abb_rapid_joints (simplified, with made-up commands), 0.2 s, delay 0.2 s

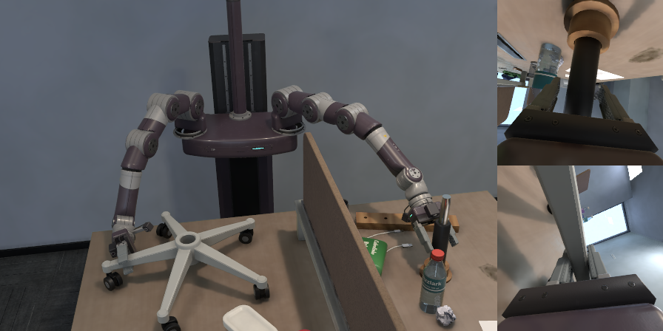R joints 24 70 33 47 -42 -68 121, 694 -324 82, 97 24 1, 5 -21 98, 30. L joints 38 81 -8 51 -92 -16 82, 680 603 117, 79 28 -54, -33 94 0, 72. Torso joints 647. Base. Camera 2008 120 1146, -87 -4 -49, -2 100 -5
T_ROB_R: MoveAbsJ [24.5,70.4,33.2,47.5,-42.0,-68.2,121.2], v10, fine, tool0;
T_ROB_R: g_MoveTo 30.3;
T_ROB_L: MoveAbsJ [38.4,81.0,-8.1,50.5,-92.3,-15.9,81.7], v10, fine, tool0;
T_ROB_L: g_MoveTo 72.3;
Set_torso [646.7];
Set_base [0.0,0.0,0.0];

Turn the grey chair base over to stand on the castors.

T_ROB_R: MoveAbsJ [24.5,70.0,33.4,47.8,-42.0,-68.2,121.1], v10, fine, tool0;
T_ROB_R: g_MoveTo 21.1;
T_ROB_L: MoveAbsJ [38.4,81.0,-8.0,50.4,-91.9,-15.9,81.4], v10, fine, tool0;
